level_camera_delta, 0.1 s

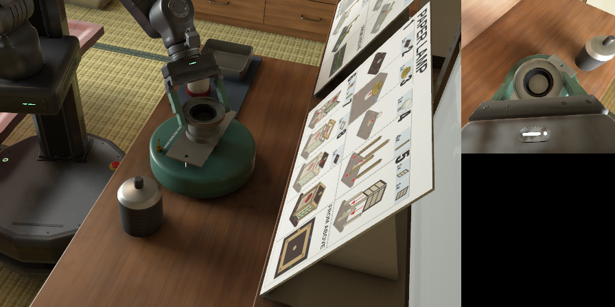R -21 703 886, 33 72 -61, -88 0 -48, 93. Camera 849, 3 68 74, 100 -5 0

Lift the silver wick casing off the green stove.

R500461501500500500491
